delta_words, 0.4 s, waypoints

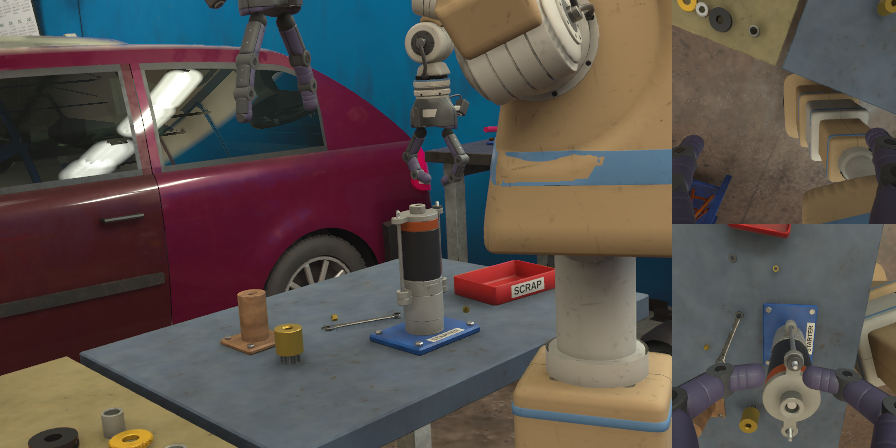R 153 221 1388, -1 100 1, 65 1 -76, 26, tips 0 -22 130, 0 21 130. L -66 44 929, 0 100 0, 43 0 90, 126, tips 0 75 146, 0 -74 147. Base. Camera 470, -1 19 98, 100 7 0

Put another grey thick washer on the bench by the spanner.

R left 1 down 17 near 17 tipaway 0 close 1t500501500i500500500 L right 0 tipaway 0 B500500500
